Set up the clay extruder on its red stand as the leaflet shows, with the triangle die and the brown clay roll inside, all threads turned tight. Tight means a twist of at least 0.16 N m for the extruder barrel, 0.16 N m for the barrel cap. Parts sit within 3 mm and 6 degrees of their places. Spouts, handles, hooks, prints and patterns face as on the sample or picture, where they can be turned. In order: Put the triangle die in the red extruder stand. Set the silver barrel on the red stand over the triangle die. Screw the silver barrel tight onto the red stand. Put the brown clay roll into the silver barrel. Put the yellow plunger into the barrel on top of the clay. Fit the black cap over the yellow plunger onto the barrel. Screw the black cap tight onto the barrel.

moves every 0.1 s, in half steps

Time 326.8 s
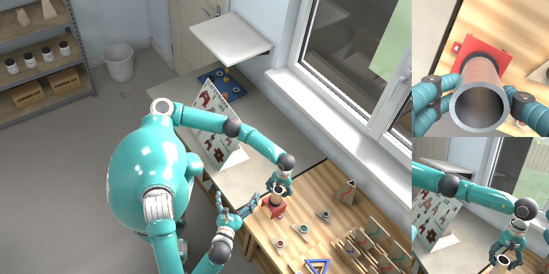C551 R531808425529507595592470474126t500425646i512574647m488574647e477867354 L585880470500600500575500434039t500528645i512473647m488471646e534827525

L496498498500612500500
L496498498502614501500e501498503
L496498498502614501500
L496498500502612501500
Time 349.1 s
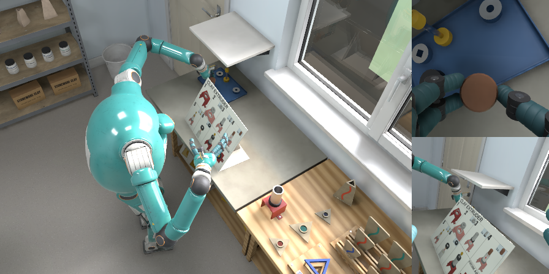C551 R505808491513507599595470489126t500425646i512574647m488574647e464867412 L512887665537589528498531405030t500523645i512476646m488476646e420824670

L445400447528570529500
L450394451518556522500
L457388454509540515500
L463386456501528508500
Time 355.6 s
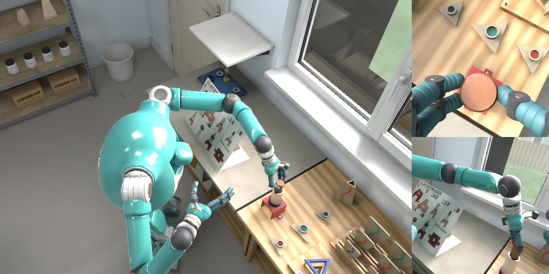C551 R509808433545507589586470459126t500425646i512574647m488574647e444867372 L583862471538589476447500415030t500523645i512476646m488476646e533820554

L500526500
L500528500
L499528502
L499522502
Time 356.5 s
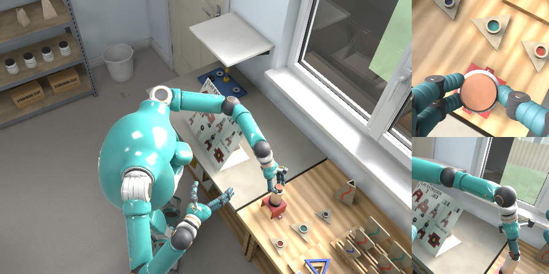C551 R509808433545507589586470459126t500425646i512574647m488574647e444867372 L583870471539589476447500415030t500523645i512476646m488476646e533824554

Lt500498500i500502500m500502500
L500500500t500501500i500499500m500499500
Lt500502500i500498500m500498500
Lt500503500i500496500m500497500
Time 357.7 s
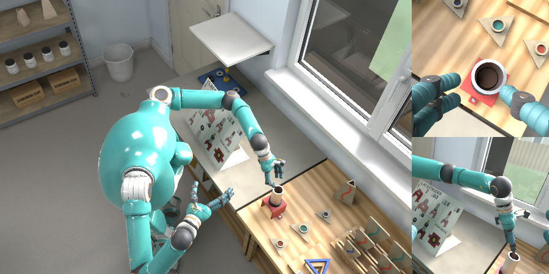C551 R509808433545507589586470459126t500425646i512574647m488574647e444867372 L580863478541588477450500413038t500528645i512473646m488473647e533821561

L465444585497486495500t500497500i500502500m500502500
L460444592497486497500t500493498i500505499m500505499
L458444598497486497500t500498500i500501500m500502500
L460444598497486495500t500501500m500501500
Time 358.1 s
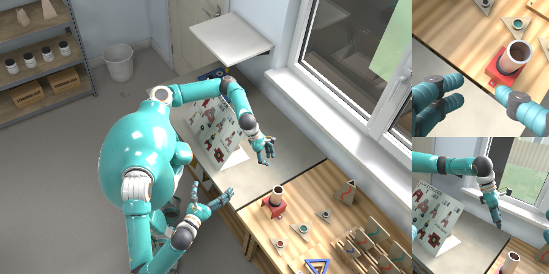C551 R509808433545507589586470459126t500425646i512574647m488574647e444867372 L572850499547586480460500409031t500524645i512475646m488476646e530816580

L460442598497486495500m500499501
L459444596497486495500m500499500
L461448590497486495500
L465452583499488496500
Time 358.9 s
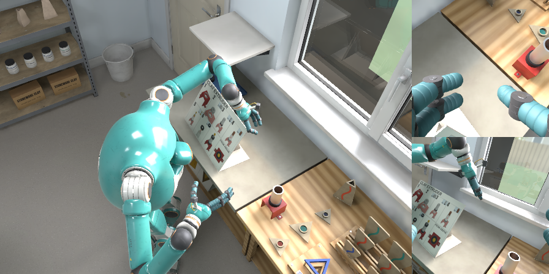C551 R509808433545507589586470459126t500425646i512574647m488574647e444867372 L560833527554582484473500404034t500526645i512475646m488475646e515806607

hold
hold
hold
B499501501
B498504504
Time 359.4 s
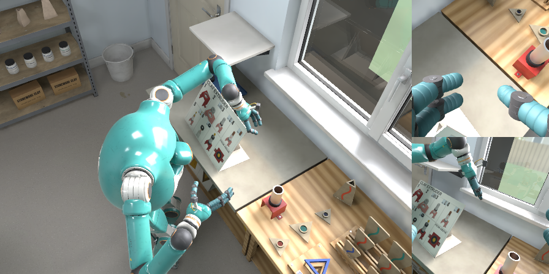C551 R509808433545507589586470459126t500425646i512574647m488574647e444867372 L561833527554583485473500404034t500526645i512475646m488475646e515806607

B495509509
B492514514
B489519519
B487522523
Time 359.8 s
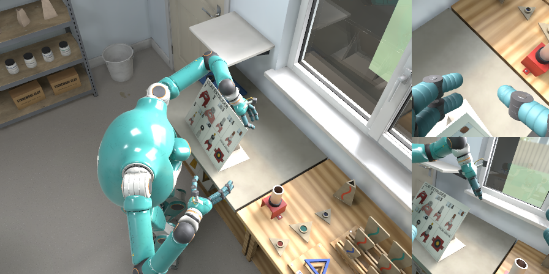C551 R509808440542507590587470462126t500425646i512574647m488574647e446867378 L558833535555583487476500403034t500526645i512475646m488475646e508806616

B485526527
B483529530
B481531533
B479533535
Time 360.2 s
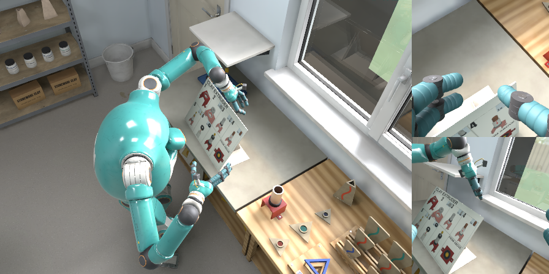C551 R507808461533507594591470470126t500425646i512574647m488574647e451867392 L546833561556583492486500401034t500526645i512475646m488475646e491806634

B478535537
B478536538
B478536538
B478536538
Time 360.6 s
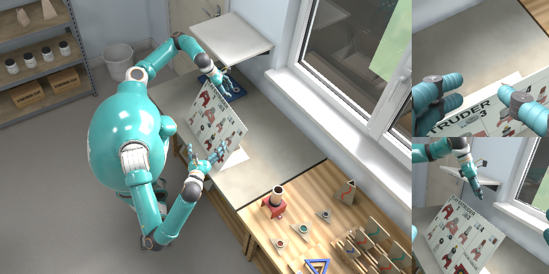C551 R502808486522507597594470481126t500425646i512574647m488574647e454867411 L530833589556583498497500400034t500526645i512475646m488475646e466806656

B478535537
B479534535
B481532533
B483529531
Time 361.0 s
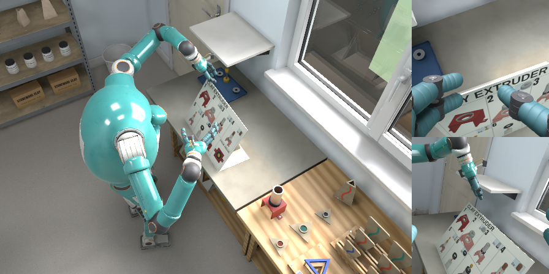C551 R495808508511507599595470491126t500425646i512574647m488574647e456867428 L511833614556582504508500400034t500526645i512475646m488475646e441806673

L503500500 B485526528
B487523523
B489519519
B491514515
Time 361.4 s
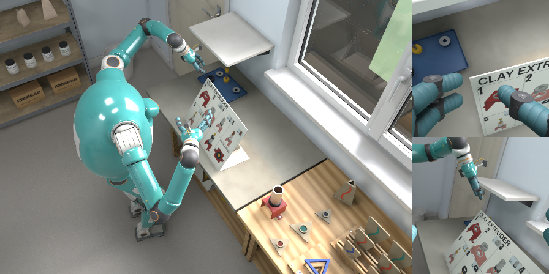C551 R489808523504507600595470498126t500425646i512574647m488574647e456867440 L497833630556582508515500401034t500526645i512475646m488475646e423806684

B494509510
B497505505
hold
hold
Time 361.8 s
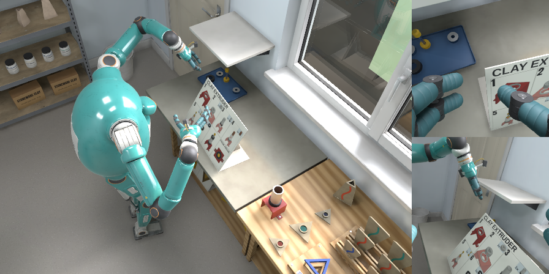C551 R487808527502507600595470500126t500425646i512574647m488574647e455867444 L493833634556582510517500402034t500526645i512475646m488475646e418806686

hold
hold
hold
hold
hold
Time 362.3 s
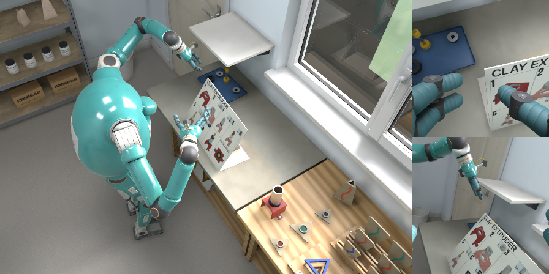C551 R487808527502507600595470500126t500425646i512574647m488574647e455867443 L494833634556583510517500402034t500526645i512475646m488475646e418806686

L503512514493484496500
L506526528484466490500
L508542544474450486500
L508552552467440482500
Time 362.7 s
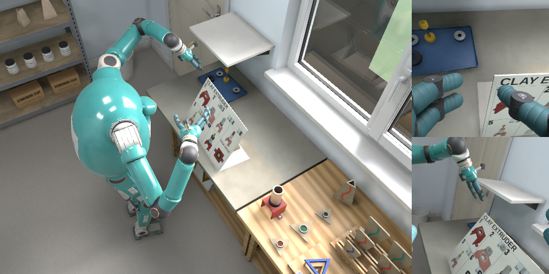C551 R487808527502507600595470500126t500425646i512574647m488574647e455867443 L495838640558580514539488409034t500526645i512475646m488475646e415810688

L508568561469442483500
L512582565474450486500
L521592568484466490500
L528592566493478490500
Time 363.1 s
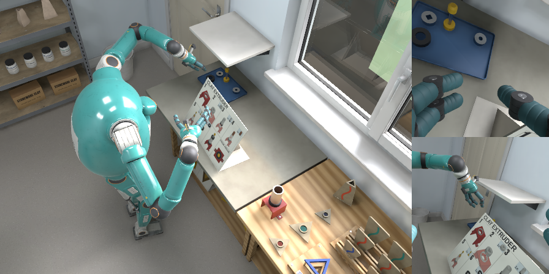C551 R487808527502507600595470500126t500425646i512574647m488574647e455867443 L498855653559578520566467433034t500526645i512475646m488475646e408820691

L540584567497482486500
L552576567500482480500
L562564574503486480500
L566552579508492483500
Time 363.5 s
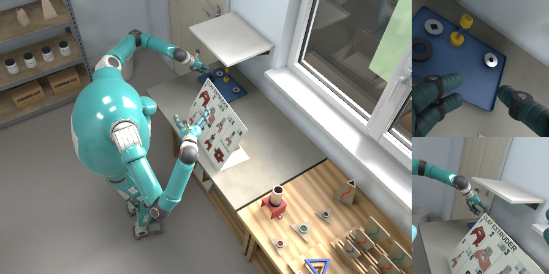C551 R487808527502507600595470500126t500425646i512574647m488574647e455867443 L509872669565571528570458443035t500526645i512475646m488475646e406831691

L570542583523506491500
L572538584538522501500e530506490
L566530579551536511500e534492488
L557526567558544518500
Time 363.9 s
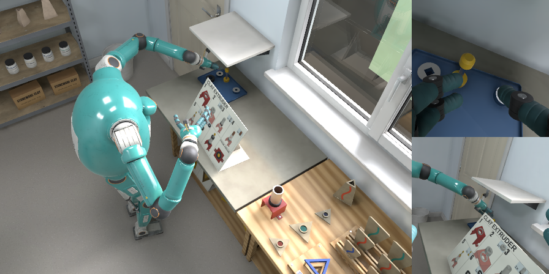C551 R487808527502507600595470500126t500425646i512574647m488574647e455867443 L524882687570563534560474425035t500526645i512475646m488475646e411834688

L544518552548536516500
L527518535533524510500
L516508518517512505500
L506500506
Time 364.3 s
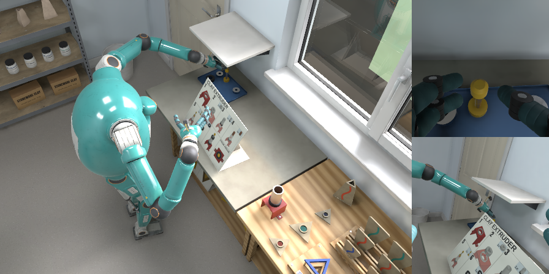C551 R487808527502507600595470500126t500425646i512574647m488574647e455867443 L530885695572559536545500411035t500526645i512475646m488475646e416833686

hold
hold
L509516503496500507500
L517532508492500514500
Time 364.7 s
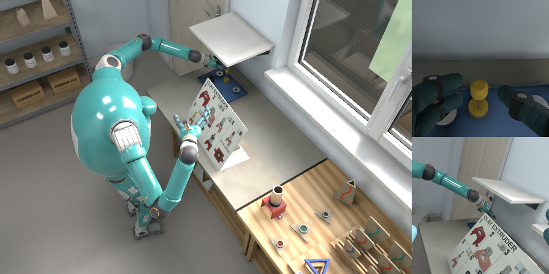C551 R487808527502507600595470500126t500425646i512574647m488574647e455867443 L531886695571561536545500411035t500526645i512475646m488475646e417833686

L523540511489500520500
L524538512488500521500t500497500i500504500m500504500
L521534510490500518500t500498500i500502500m500502500
L516528507493500516500t500492498i500506499m500506499
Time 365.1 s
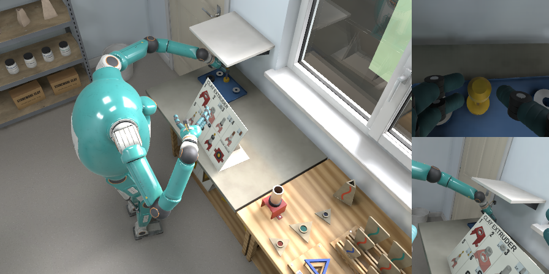C551 R487808527502507600595470500126t500425646i512574647m488574647e455867443 L535894697562572530545500411032t500525645i512476646m488476646e427833680

L507514504t500499500i500501500m500501500
Lt500493499i500505499m500506499
L500500503500500500500t500502501i500499500m500499500
Lt500497500i500503500m500503500
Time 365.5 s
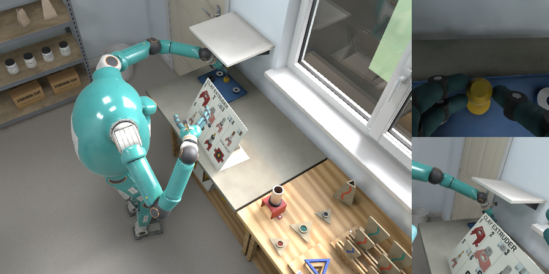C551 R487808527502507600595470500126t500425646i512574647m488574647e455867443 L537897698558576529544500410023t500520644i512480646m488480646e430834678

L501500499t500492497i500507498m500507498
Lt500485494i500512496m500512496
Lt500486494i500511496m500512496
Lt500486495i500511497m500512496
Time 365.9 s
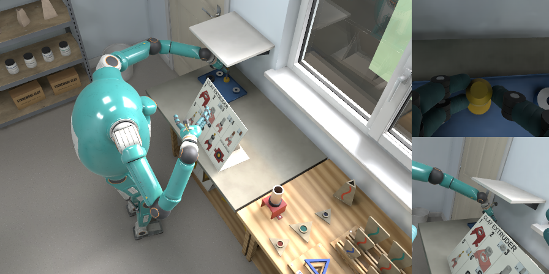C551 R487808527502507600595470500126t500425646i512574647m488574647e455867443 L537897698558576529544500410018t500518644i512482645m488482645e430834678

hold
hold
L490484493503502497500
L477472483507504496500
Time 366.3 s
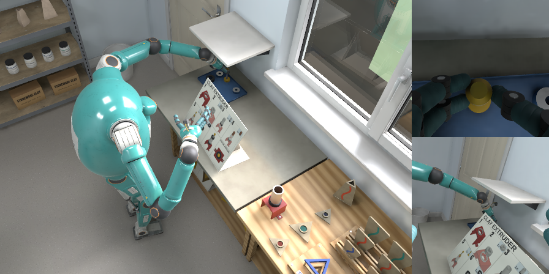C551 R487808527502507600595470500126t500425646i512574647m488574647e455867443 L536896697559576529544500410018t500517644i512482646m488483645e429833679

L454468469515508493500
L436474451521514490500
L422470434523516491500
L416460420521514496500
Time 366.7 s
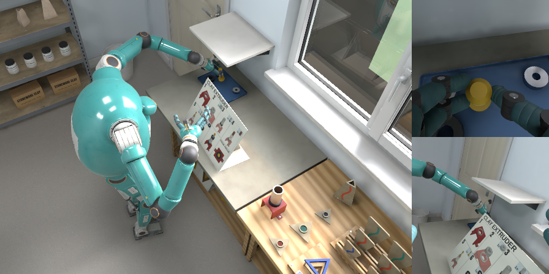C551 R487808527502507600595470500126t500425646i512574647m488574647e455867444 L523889688566567534537511407018t500517644i512482646m488483645e414830687

L418446415514514503500
L426438413506512511500e469448517
L433430414500510520500
L438424414496510524500
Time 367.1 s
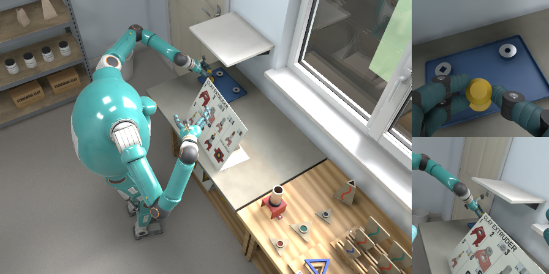C551 R487808527502507600595470500126t500425646i512574647m488574647e455867443 L507876670565569532527519406018t500517644i512482646m488483645e407820691

L445414413492510526500
L448412413489508526500
L451410416488508524500
L454408418489510520500
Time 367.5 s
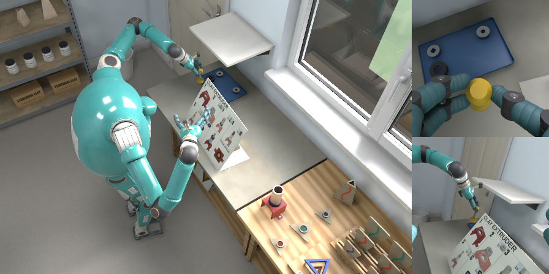C551 R487808527502507600595470500126t500425646i512574647m488574647e455867443 L496859654555580525519517403018t500517644i512482646m488483645e409808690

L455404420490510516500
L457400421492508511500e522442480
L461396423490508504500e518442479
L467394423489508497500e514446480
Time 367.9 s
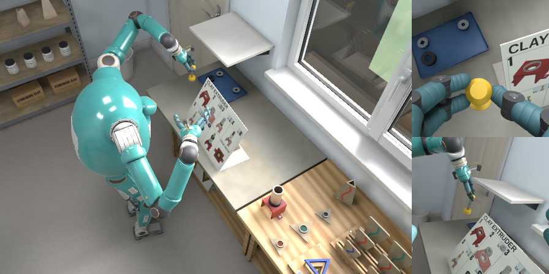C551 R487808527502507600595470500126t500425646i512574647m488574647e455867444 L485835635550585516511512401018t500517644i512482646m488483645e412797687

L484404428487508487500
L505412432484510476500
L514430440487510476500
L508450455494508483500
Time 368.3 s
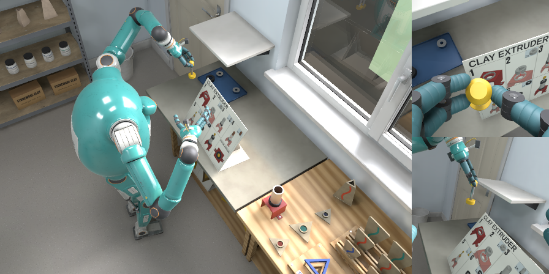C551 R487808527502507600595470500126t500425646i512574647m488574647e455867444 L484817621561579504505501400018t500517644i512482646m488483645e416790683

L504472473498506490500
L501490490
L500498500499502499500
hold
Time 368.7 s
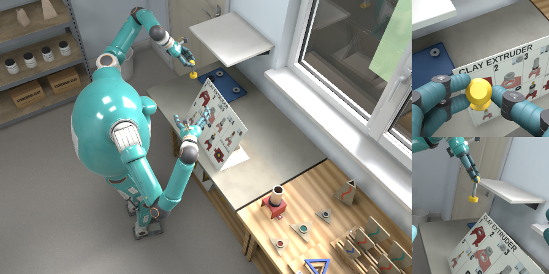C551 R487808527502507600595470500126t500425646i512574647m488574647e455867443 L485813617565576501502500400018t500517644i512482646m488483645e417789682

hold
hold
B501498498
B503495495
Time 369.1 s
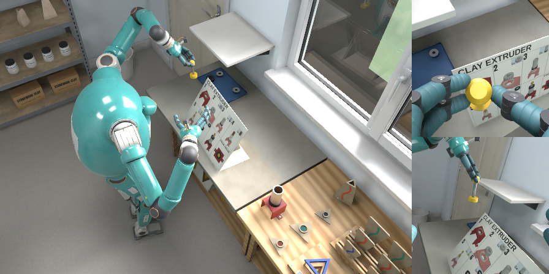C551 R487808526503507600595470500126t500425646i512574647m488574647e455867443 L485813617565576501502500400018t500517644i512482646m488483645e417789682

B505490490
L503500497 B508485485
B510480480
Lt500487495i500511496m500510497 B512476476
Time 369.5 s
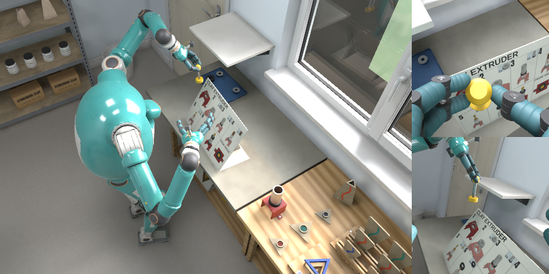C551 R492808516508507599595470495126t500425646i512574647m488574647e455867436 L494813607565576498497500400018t500517644i512482646m488483645e427789676

B513473472
B515470469
B516467466
B517465464
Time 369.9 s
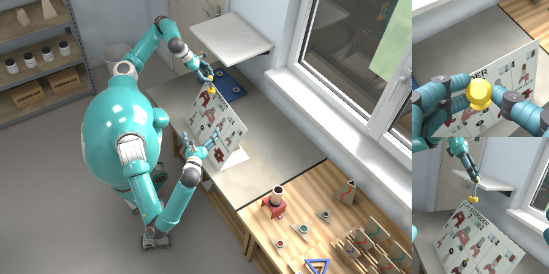C551 R498808496517507598594470486126t500425646i512574647m488574647e454867421 L510813586564576491487500401018t500517644i512482646m488483646e449789663

B518464463
B518463462
B518462462
B518462462
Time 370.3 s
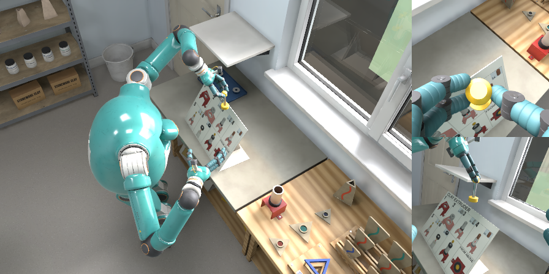C551 R504808472528507596592470475126t500425646i512574647m488574647e451867402 L525813560563576484476500403018t500517644i512482646m488483646e474789643

B518464463
B517465464
B516468467
B515471470
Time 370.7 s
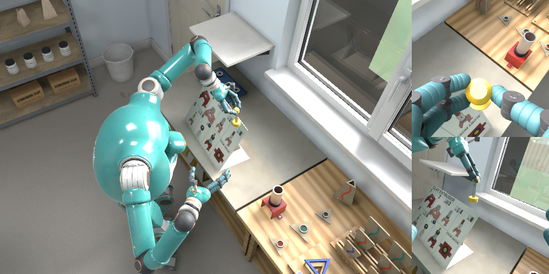C551 R506808449538507592589470465126t500425646i512574647m488574647e446867385 L537813534561576477465500406018t500517644i512482646m488483646e495789622

B513474473
B511478477
B509482481
B507486486
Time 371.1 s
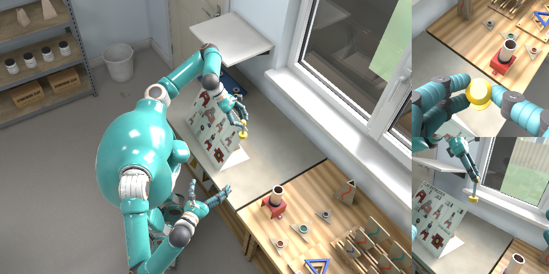C551 R506808435544507589586470459126t500425646i512574647m488574647e442867374 L543813518559576474459500409018t500517644i512482646m488483646e508789607

B505491491
B502496496
hold
hold
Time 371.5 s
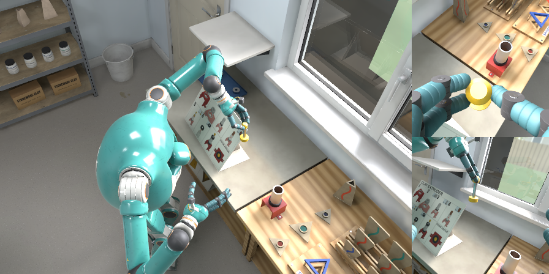C551 R506808433545507589586470458126t500425646i512574647m488574647e441867372 L543813515559576473458500409018t500517644i512482646m488483646e510789603

hold
hold
L514512484500502500500
L530524468502504501500
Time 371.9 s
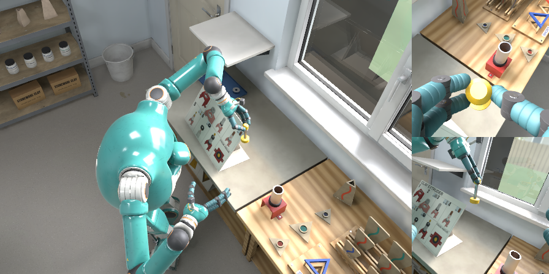C551 R506808433545507589586470458126t500425646i512574647m488574647e441867372 L545815513559576472457500410018t500517644i512482646m488483646e511789603

L546536450501504503500
L558544435501506503500
L562552428502508501500i500512495
L565552427501508498500
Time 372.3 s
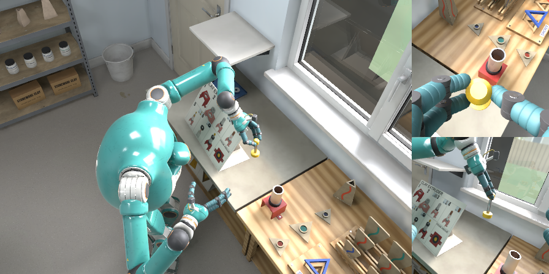C551 R506808433545507589586470458126t500425646i512574647m488574647e441867372 L558825499556578471453500412018t500517644i512483646m488483646e520795591

L567554425501508498500
L568554424501508498500
L568554424501508498500
L565554425501508498500
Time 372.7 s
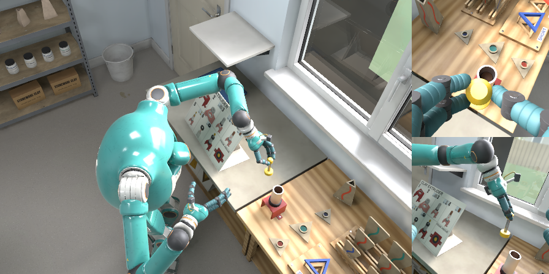C551 R506808433545507589586470458126t500425646i512574647m488574647e441867372 L570836484555578468449501414018t500518644i512483645m488483646e528803576

L561554432499508497500
L554550440499506497500
L539542458501504498500
L523532474
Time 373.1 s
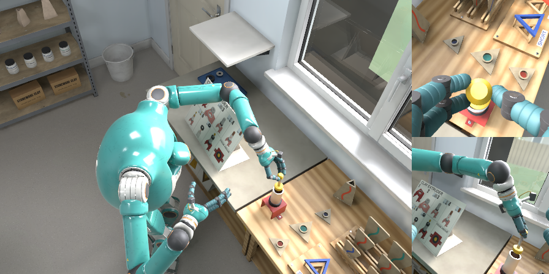C551 R506808433545507589586470458126t500425646i512574647m488574647e441867372 L582848470553577466445502417018t500518644i512483645m488483646e530810563

L510518489
L503504497
hold
hold
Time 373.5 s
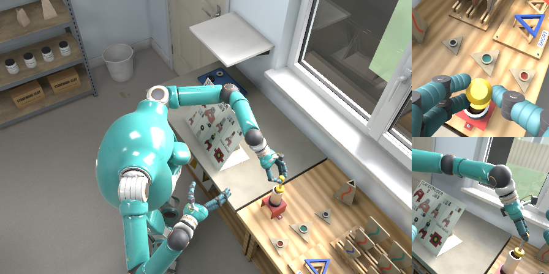C551 R506808433545507589586470458126t500425646i512574647m488574647e441867372 L583849469554577466445502417018t500518644i512483645m488483646e531811562

L503502503503500505500
L504504506503500509500
L501504509499500504500
L496508511496500494500
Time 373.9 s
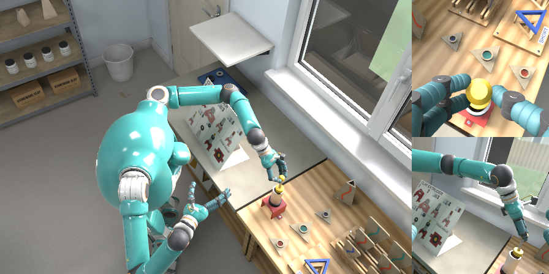C551 R506808433545507589586470458126t500425646i512574647m488574647e441867372 L583850471552579466445500417018t500518644i512483645m488483646e531811562

L492510510493500489500
L489508507493500489500
L492508504494500492500
L496506501
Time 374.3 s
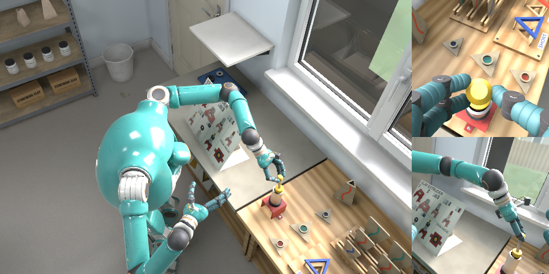C551 R506808433545507589586470458126t500425646i512574647m488574647e441867372 L581852472557573463445500417018t500518644i512483645m488483646e530814567

L497506503
L494504504501500503500
L499504502504500506500
L506502496506500508500
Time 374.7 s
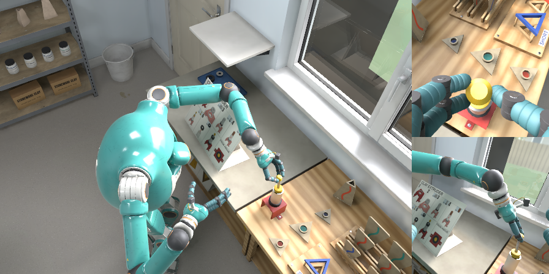C551 R506808433545507589586470458126t500425646i512574647m488574647e441867372 L581853472555576464445501417018t500518644i512483645m488483646e530814567

L509508492507500511500
L511512491509500511500
L511518493507500511500
L508522494506500508500
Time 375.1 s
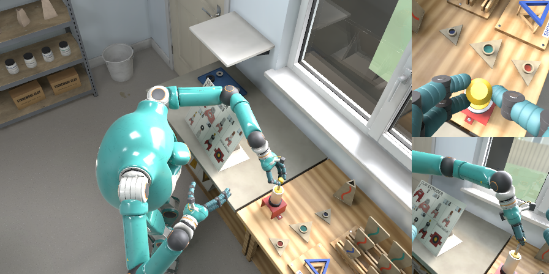C551 R506808433545507589586470458126t500425646i512574647m488574647e441867372 L583856471548582468445501417018t500518644i512483645m488483646e531813561

L505524497
L503522499
L500516500
L500508500
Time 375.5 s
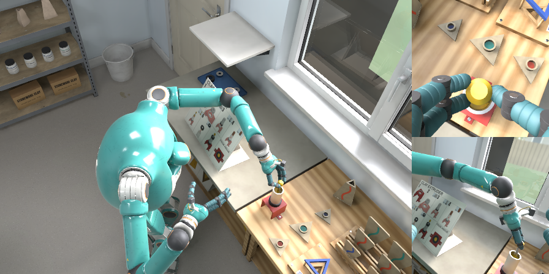C551 R506808433545507589586470458126t500425646i512574647m488574647e441867372 L584861471548582469445501417018t500518644i512483645m488483646e531815560

L500502500
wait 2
L500500500t500490496i500508497m500507498
Lt500497499i500503499m500502499
Lt500501500i500499500m500499500
Lt500502500i500498500m500498500
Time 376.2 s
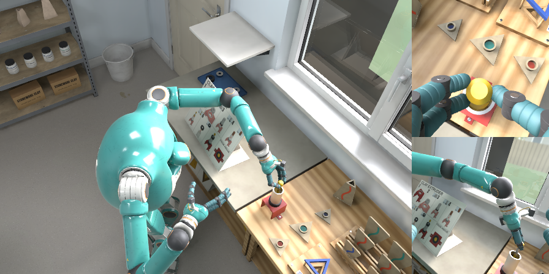C551 R506808433545507589586470458126t500425646i512574647m488574647e441867372 L584861471548582469445501417020t500519645i512482646m488482646e531816560

Lt500503500i500497500m500497500
Li500497500m500497500
Lt500502500
Lm500498500
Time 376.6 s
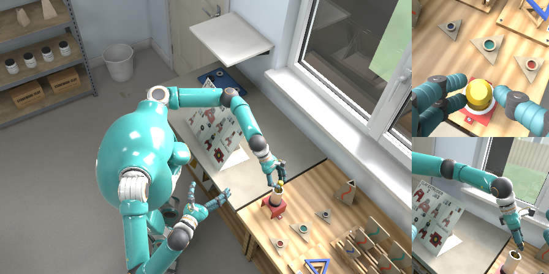C551 R506808433545507589586470458126t500425646i512574647m488574647e441867372 L584861471548582469445501417026t500522645i512479646m488479646e531816560

L497496501t500505500i500496500m500495500
L492478504t500514501i500487501m500487501
L484454509497496503500t500519501i500482501m500482501
L466438527488480511500e496464532
